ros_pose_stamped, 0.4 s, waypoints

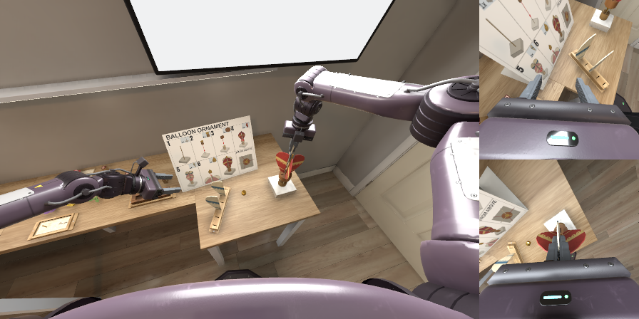R 597 -252 244, 0 0 -100, -28 -96 0, 2. L 490 247 177, 41 -59 -69, -82 -57 0, 68. Base. Camera 133 -4 733, 65 -3 -76, -5 -100 0
right_pose: {position: {x: 0.5966, y: -0.2519, z: 0.2445}, orientation: {x: -0.990, y: 0.142, z: -0.001, w: 0.001}}
right_gripper: {position: 0.0018}
left_pose: {position: {x: 0.4902, y: 0.2471, z: 0.1775}, orientation: {x: 0.815, y: -0.424, z: 0.349, w: 0.183}}
left_gripper: {position: 0.0682}
base: {forward: 0.0000, left: 0.0000, turn_left: 0.000}

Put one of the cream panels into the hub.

right_pose: {position: {x: 0.5874, y: -0.2472, z: 0.2380}, orientation: {x: -0.990, y: 0.141, z: 0.001, w: 0.001}}
right_gripper: {position: 0.0000}
left_pose: {position: {x: 0.4905, y: 0.2478, z: 0.1769}, orientation: {x: 0.815, y: -0.424, z: 0.349, w: 0.184}}
base: {forward: 0.0001, left: 0.0002, turn_left: 0.000}
